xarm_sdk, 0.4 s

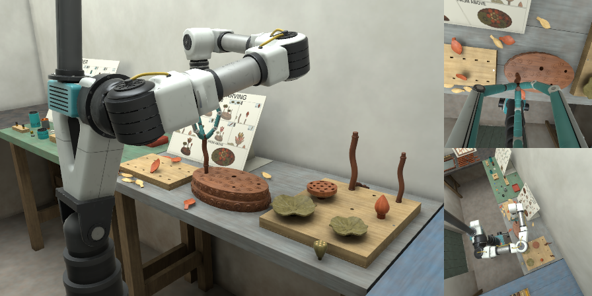R 452 73 188, -1 -4 -100, -33 -94 4, 6, tips 0 -9 198, 9 5 199, -8 4 199. Base. Camera -327 -885 543, 63 71 -31, 74 -67 -4
arm.set_servo_cartesian([451.8, 73.2, 188.1, 177.8, 0.0, -19.0])
arm.set_gripper_position(31)
arm.move_thumb(0.0, -9.5, 198.1)
arm.move_index(8.8, 5.0, 198.5)
arm.move_middle(-8.0, 4.5, 198.5)
base.move(0.0, 0.0, 0.0)

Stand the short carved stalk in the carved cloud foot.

arm.set_servo_cartesian([451.7, 73.1, 177.1, 177.8, -0.1, -19.0])
arm.set_gripper_position(141)
arm.move_thumb(0.0, 11.9, 189.8)
arm.move_index(-22.2, -11.9, 181.6)
arm.move_middle(21.0, -14.5, 181.6)
